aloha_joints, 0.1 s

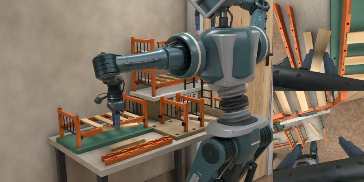R joints 143 52 -109 94 -56 112 -137, 389 -288 1281, -1 0 -100, 0 -100 0, 110. L joints 90 82 -114 122 -103 70 115, 332 358 886, 0 0 -100, 95 -30 0, 29. Torso joints 434. Base. Camera -958 1200 1406, 78 -58 -23, -60 -80 -4
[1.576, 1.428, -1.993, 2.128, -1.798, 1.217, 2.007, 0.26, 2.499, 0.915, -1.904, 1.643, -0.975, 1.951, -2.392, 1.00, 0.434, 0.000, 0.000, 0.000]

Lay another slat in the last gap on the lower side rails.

[1.607, 1.404, -1.954, 2.044, -1.735, 1.256, 1.776, 0.16, 2.499, 0.915, -1.904, 1.643, -0.975, 1.951, -2.391, 1.00, 0.434, 0.000, 0.000, 0.000]
